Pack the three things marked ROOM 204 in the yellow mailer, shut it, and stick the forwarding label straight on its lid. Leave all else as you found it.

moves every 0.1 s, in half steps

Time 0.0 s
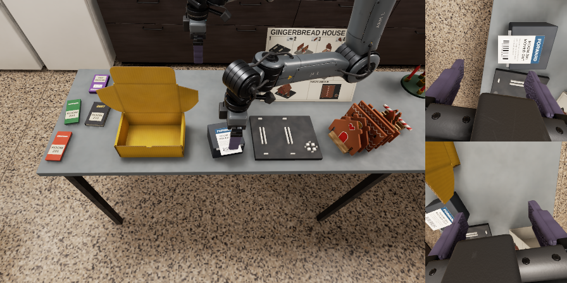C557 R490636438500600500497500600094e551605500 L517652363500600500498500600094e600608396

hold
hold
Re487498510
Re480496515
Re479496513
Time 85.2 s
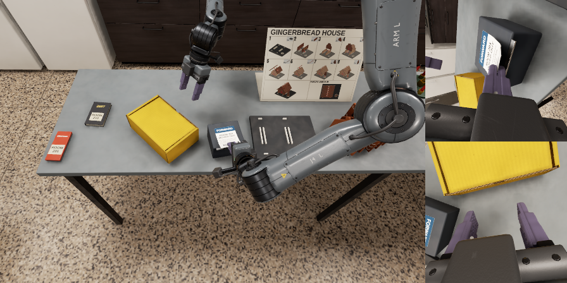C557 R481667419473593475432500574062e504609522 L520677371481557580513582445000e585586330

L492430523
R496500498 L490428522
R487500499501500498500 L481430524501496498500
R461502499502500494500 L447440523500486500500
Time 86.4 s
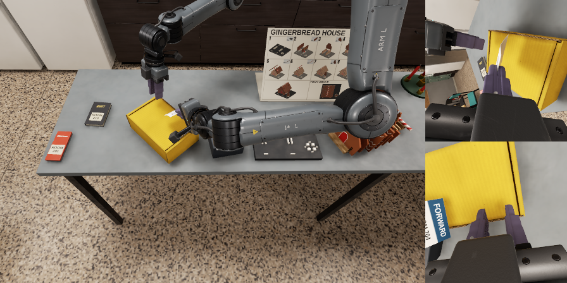C557 R448669418492598482432508573021e516612493 L473656389452557566535582454000e578596340

R431504498505500489500 L412516547499476502500
R445502500504500491500 L429512537500480500500
R463502499502500494500 L452510525500486500500
R483502499502500496500 L477506512498492499500
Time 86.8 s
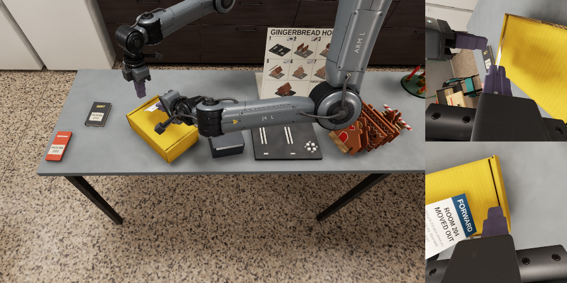C557 R436670418499599485432510573000e506609483 L457658397442557558540582460000e570603350

R494500499 L496502505
hold
hold
R499514502 L503520497
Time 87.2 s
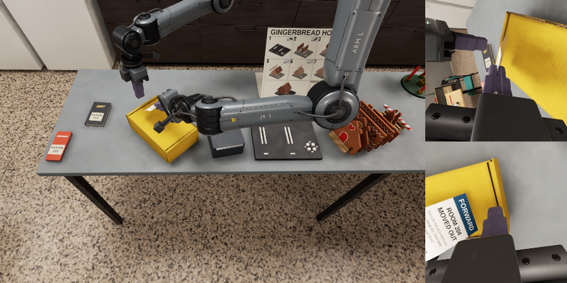C557 R435670418499599485432511573000e506609482 L456658397442558557541582460000e569603351

R501530503 L507538494
R501536503 L512546492
R499536502 L514546489
R500532500 L513544484
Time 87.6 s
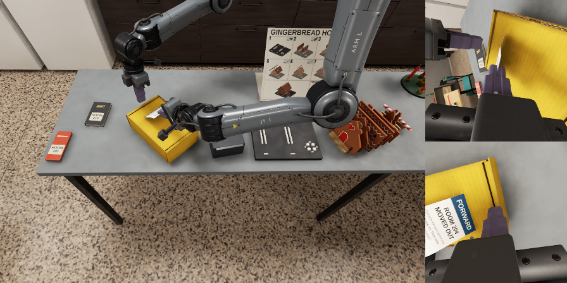C557 R435677418499599485432511573000e504608483 L458668396442558557541582460000e569603352

R502528501 L516540483
R500522500 L515538487
R500516500 L511536490
R500510500 L506530492
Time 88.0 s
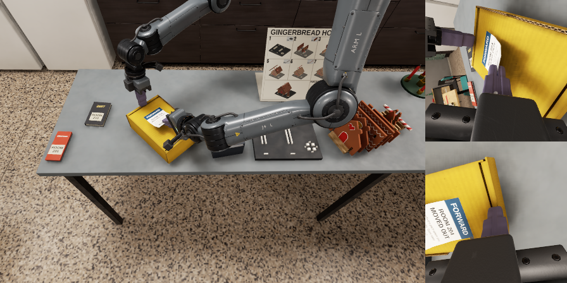C557 R435682418499599485432511573000e503608483 L461675393442558557541582460000e569603352

R499510502 L506526492500500500510
L504516495
R499510502
hold
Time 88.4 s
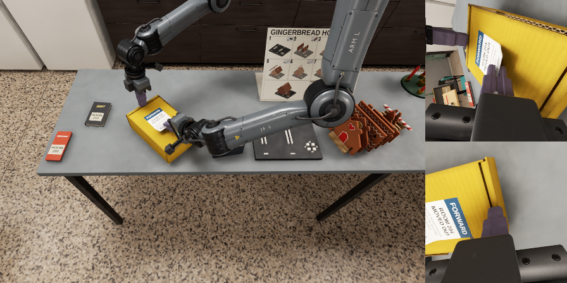C557 R435682418500599485432511572000e503608482 L462680392441557557541582460010e568604353

hold
hold
L504500495
L516498483
